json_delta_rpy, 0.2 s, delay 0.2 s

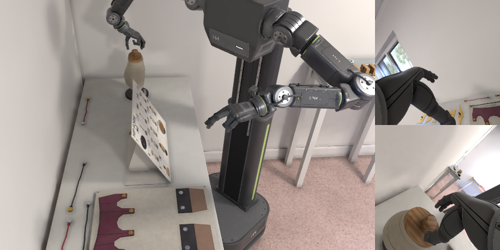R 98 -622 290, 0 -1 -100, -85 53 -1, 57, tips 12 5 104, 20 74 105, 5 74 105, -9 34 55, -18 33 50. L 471 259 463, 50 -35 -79, -81 14 -57, 81, tips 13 10 103, 20 -89 104, 5 -89 105, -8 -33 56, -18 -33 50. Base. Camera 1168 784 1124, -58 -54 -60, -70 71 4

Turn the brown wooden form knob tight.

{"right": {"position": {"x": -1.6, "y": 27.1, "z": 24.6}, "grip": 0.87}, "left": {"position": {"x": -0.1, "y": 0.5, "z": -0.1}}}
